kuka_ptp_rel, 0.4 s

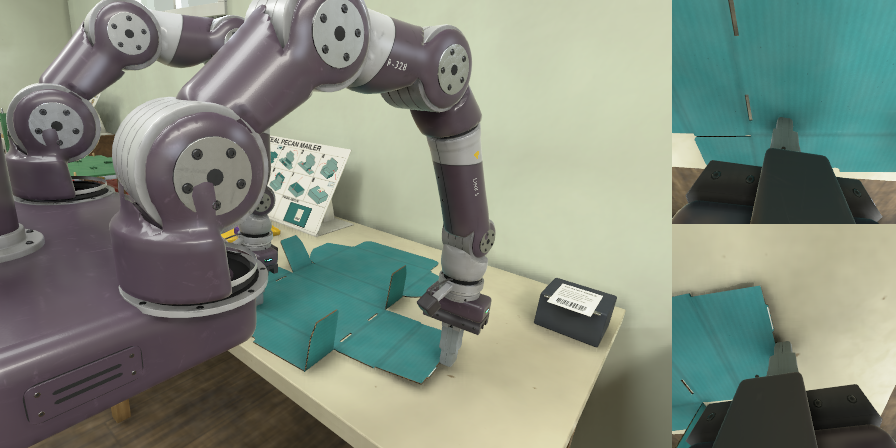R joints 11 46 38 71 0 25 -16, 474 -269 23, 0 0 -100, 10 -100 0, 0. L joints -13 39 38 100 -4 2 11, 359 122 15, 0 0 -100, -10 -100 0, 0. Torso joints 740. Base. Camera -113 -510 451, 71 63 -32, 67 -74 5

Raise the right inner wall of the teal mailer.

R: PTP_REL {A1 -2.56, A2 -6.72, A3 -0.15, A4 4.53, A5 -0.01, A6 2.35, A7 2.57}
R: GRIP(5.0)
L: PTP_REL {A1 0.01, A2 0.03, A3 -0.05, A4 -0.03, A5 0.04, A6 0.06, A7 -0.05}
